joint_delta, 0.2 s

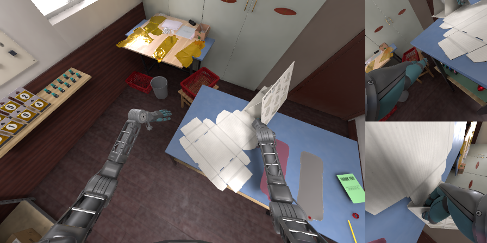R joints 5 25 2 77 -7 -38 -47, 562 -555 817, 22 -84 -50, 84 42 -34, 0, tips 13 41 123, 21 52 124, 5 58 125, -12 62 122. L joints 22 15 -21 77 38 -65 -28, 579 157 825, -9 2 -100, -74 67 8, 30, tips 55 -104 74, 27 -144 97, 5 -154 102, -18 -145 97. Torso joints 443. Base. Head 0 64. Camera 222 0 1586, 44 0 -90, 0 -100 0

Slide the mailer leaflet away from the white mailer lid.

R519465525486426468549500t506519491i499493496m500495498r500496499 L500500500501500500500501t500500500i500499499m499500500r500500500 B500500500
